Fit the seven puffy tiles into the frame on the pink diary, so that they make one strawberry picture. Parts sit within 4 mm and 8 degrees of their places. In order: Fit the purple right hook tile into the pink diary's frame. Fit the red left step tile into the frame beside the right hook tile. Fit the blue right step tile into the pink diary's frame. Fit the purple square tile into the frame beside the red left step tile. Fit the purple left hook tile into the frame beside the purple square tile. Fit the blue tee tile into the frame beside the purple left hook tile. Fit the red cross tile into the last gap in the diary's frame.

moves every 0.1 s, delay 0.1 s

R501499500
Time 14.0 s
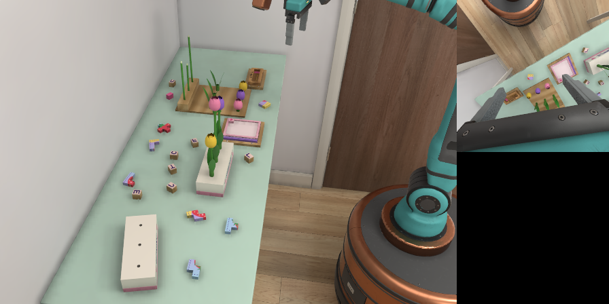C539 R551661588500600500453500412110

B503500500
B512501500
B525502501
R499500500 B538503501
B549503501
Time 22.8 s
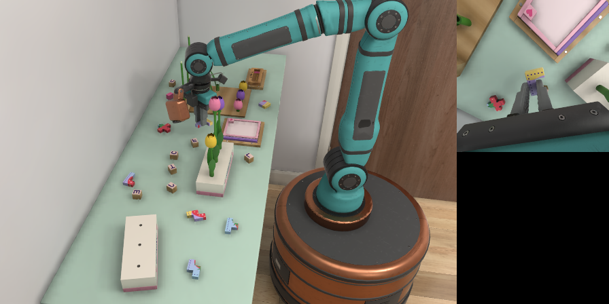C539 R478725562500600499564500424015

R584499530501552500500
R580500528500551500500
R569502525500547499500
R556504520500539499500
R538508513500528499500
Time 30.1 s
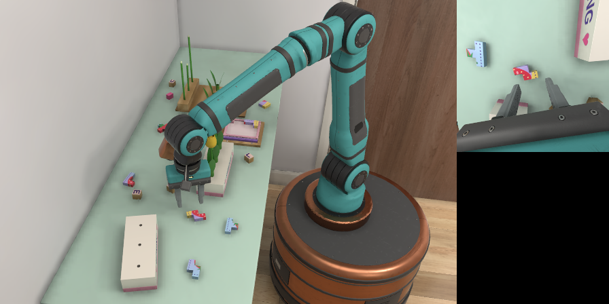C539 R470730472500600500403500477048

R505514498
R504518498500501500500
R503519499
R502517500
R501511500
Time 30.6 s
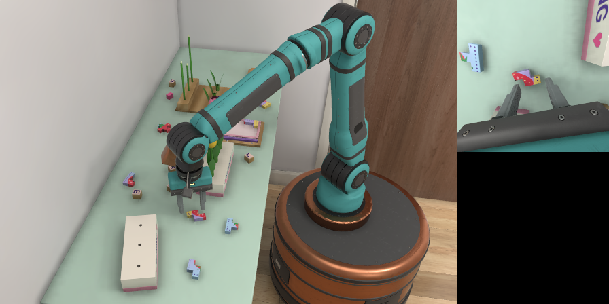C539 R471736471500600500402500478048

hold
hold
R501499501500500500480
R502499501
hold
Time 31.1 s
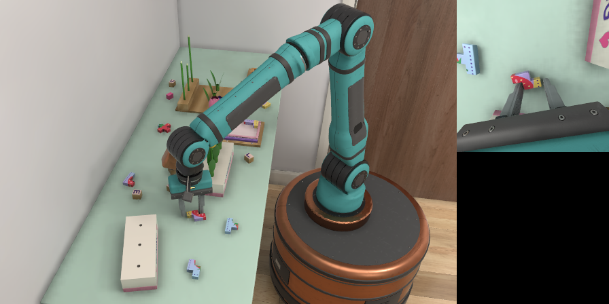C539 R471738471500600500402500478033

hold
R501499500
R501499500500500500495
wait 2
R501491500500500500507
R501482501
R503464501500497500500
R505449502500493500500
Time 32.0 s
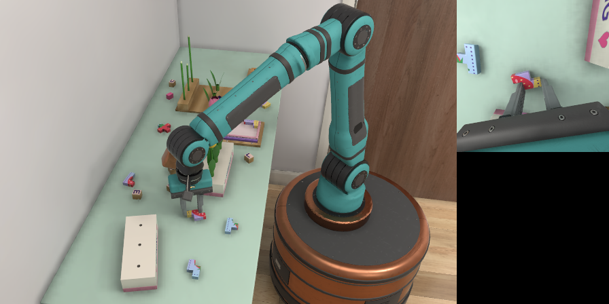C539 R471737471500600500402500478033

R511437504500484500500
R517431507500474500500
R525429511500462500500
R532429514500452500500
R540428519500446500500
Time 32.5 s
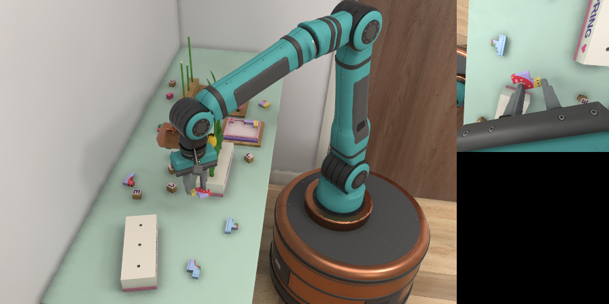C539 R475715472500600500410500456033

R546430523500443500500
R552438529500441500500
R554449534500441500500
R555466538500441500500
R553481542500441500500
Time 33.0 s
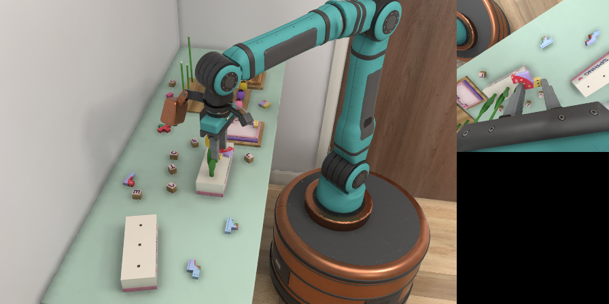C539 R492690481500600500464500407033

R550492546500441499500
R546497549500440499500
R542499553500441499500
R538499556500441500500
R532499559500441500500
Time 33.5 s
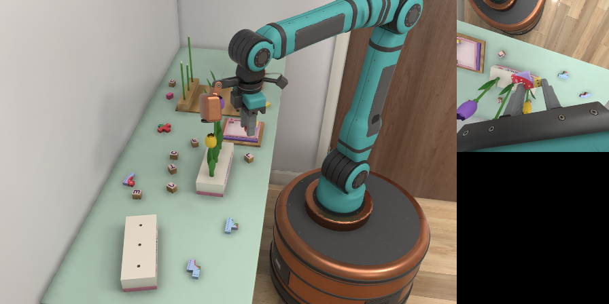C539 R511685498500600500542500409033

R527499561500442500500
R521499563500447500500
R516499564500454500500
R510502566501465500500
R505507566501476500500
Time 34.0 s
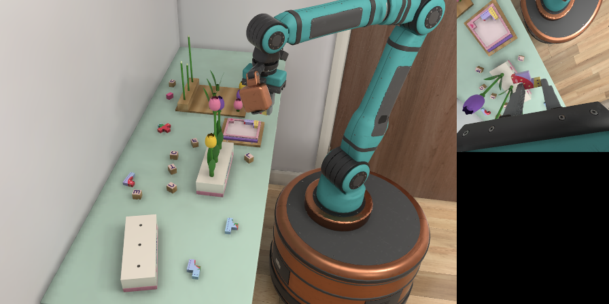C539 R521685521500600499592500461033

R500519566501486500500
R495532565
R492549561
R490561556
R490570549
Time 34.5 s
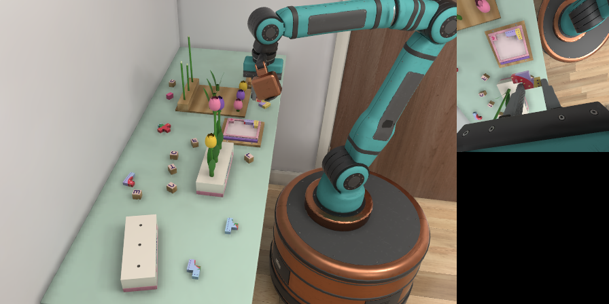C539 R522693546500600499598500482033

R490573542
R491570533
R493563525
R495549516
R498534509
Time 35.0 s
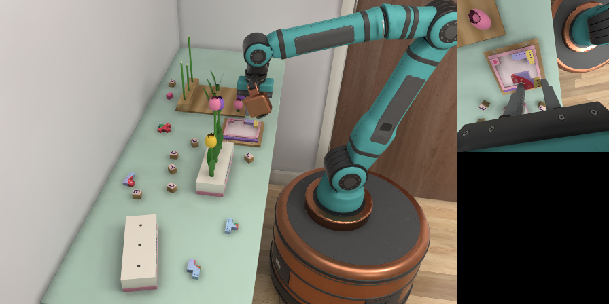C539 R519720562500600499598500482033

R499519504
R500509501
hold
hold
hold
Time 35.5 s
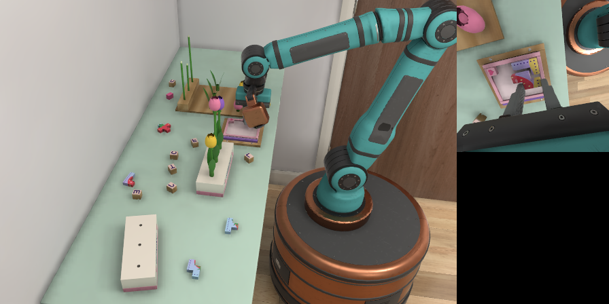C539 R518729565500600500598500482033

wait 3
R501499499
hold
hold
R501502499
R500505499
R500510499
R501512500
R502511501
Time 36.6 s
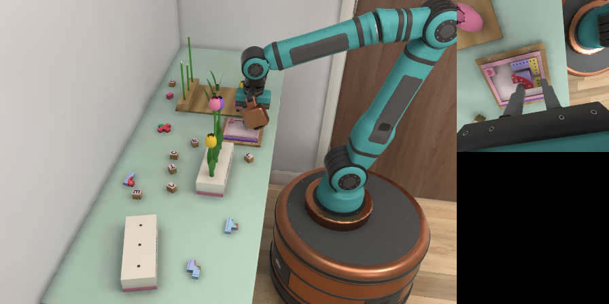C539 R518730564500600500598500482033

R504508502
R504505502
hold
hold
hold
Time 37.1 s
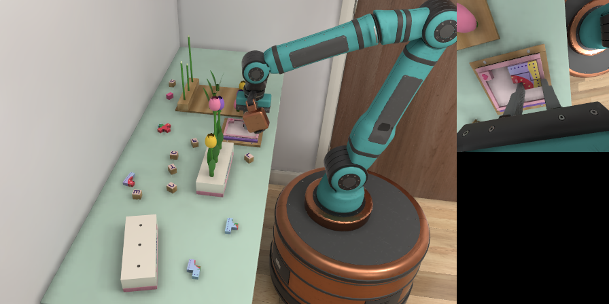C539 R518734565500600500598500482033

hold
R502499499500500500510
R502499499500500500505
hold
hold
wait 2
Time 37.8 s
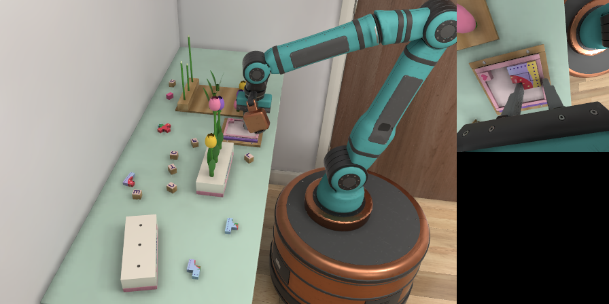C539 R519734565499600500598501482038

R500499500
hold
hold
R501492500
R501485498
R503478494500502500500
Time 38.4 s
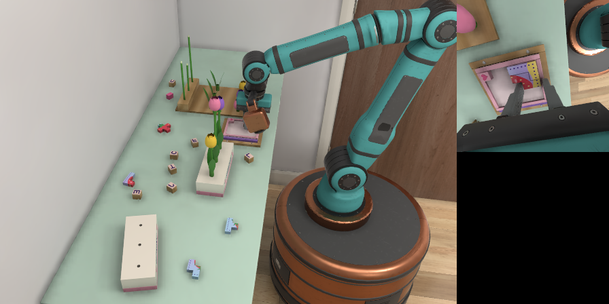C539 R519734565500600500598500482038

R505477487500504500511
R508483476500508500500
R511490465500512500500
R514496450500517500500
R517498438500520500500
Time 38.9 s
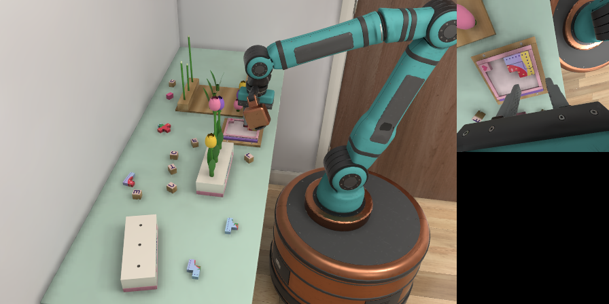C539 R520727559500600500597500475049

R517499428500522500500
R515499423499522500500
R512499419499522500500
R509499414499522500500
R505500409499523500500
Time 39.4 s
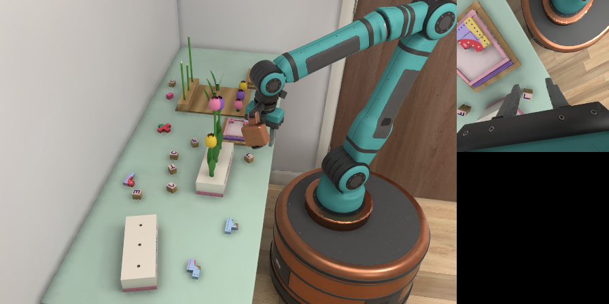C539 R525726530500600501585501447049

R500500404499525500500
R494500400499526500500
R487500399499527500500
R481500399499527500500
R474500401499527500500
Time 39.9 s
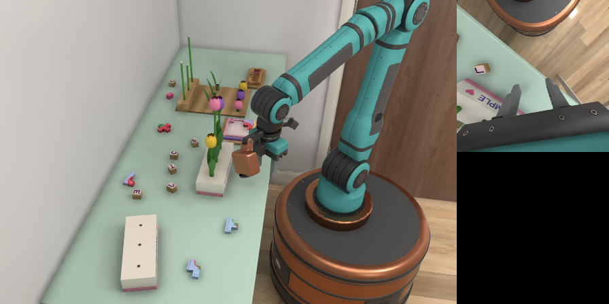C539 R524726497500600501566501425049

R467500403499526500500
R460500405499526500500
R454500408499526500500
R449500412499527500500
R444500417499527500500
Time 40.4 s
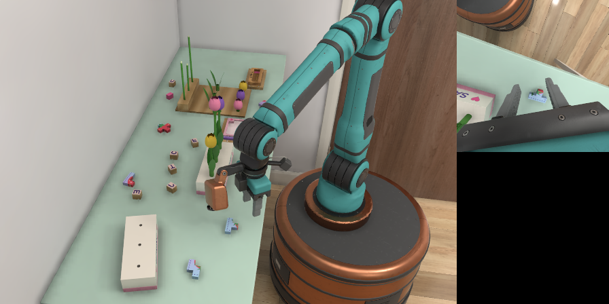C539 R510726461500600501536501407049

R442500423499527500500
R443500430499525501500
R447500441499523501500
R454499452499520501500
R463500464499517500500
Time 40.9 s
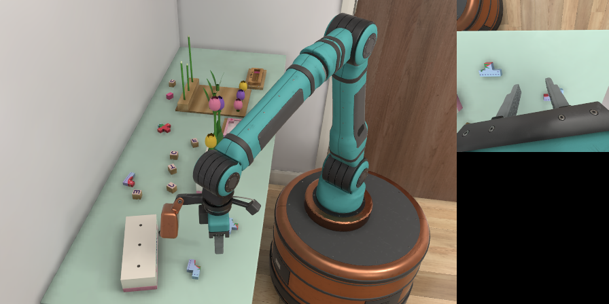C539 R488727432501600501502501400049

R473502474500513500500
R483507484
R491508492500504501500
R497507497
hold
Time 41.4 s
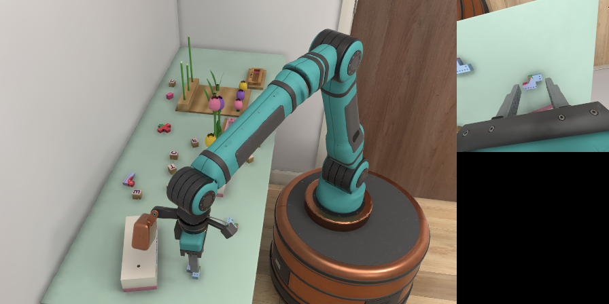C539 R477729421501600501485501401049

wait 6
R502498501
hold
hold
R502503500
R503507499500501500500
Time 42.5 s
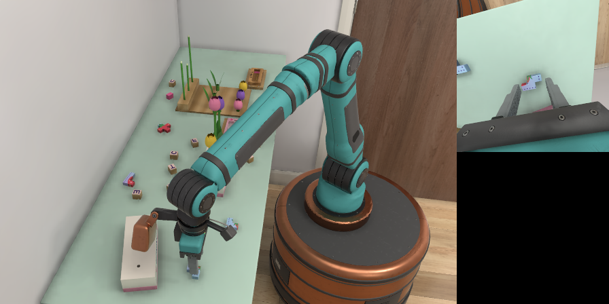C539 R476730421500600500484500401049

R503514498
R503518498
R503519499
R502517500
R502511500
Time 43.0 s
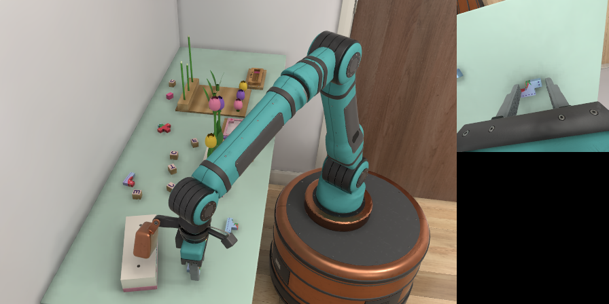C539 R477736421500600500483500401049

hold
hold
R501499501500500500480
R501499501
hold
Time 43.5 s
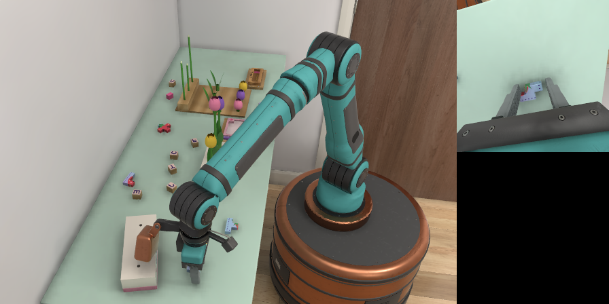C539 R477738421500600500483500401038

hold
hold
R501499500500500500495
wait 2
R501491500500500500507
R501481501
R499464503500501500500
R497449507500503500500
R491437515500506500500
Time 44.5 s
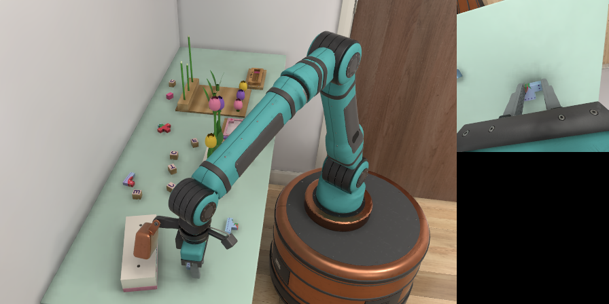C539 R477734421500600500483500401033

R486432524500509500500
R477435537500513500500
R471444549500517500500
R464461562500520500500
R461476574500523501500
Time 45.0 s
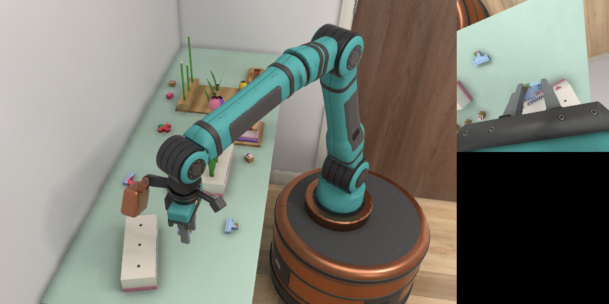C539 R471711430501600500471500404033

R460489585500524501500
R462496593501525501500
R467498599501526500500
R473499601501526500500
R482499604501526500500
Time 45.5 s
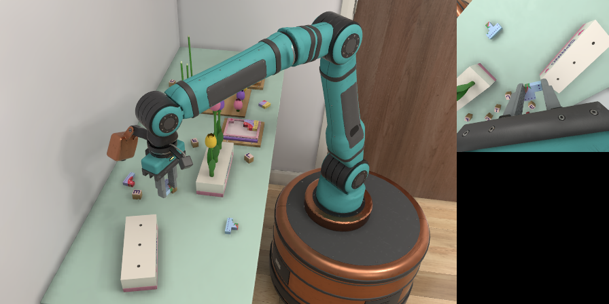C539 R456705462501600499442500418033

R491499605501525501500
R502498606501525501500
R511499605501525501500
R522499603501526500500
R532499601501526500500
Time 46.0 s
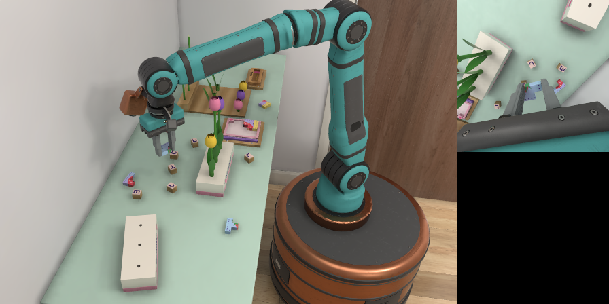C539 R453705502500600499418500442033

R542499597501526500500
R551499594501525500500
R558499589501525500500
R564501585502525500500
R566506577502526500500
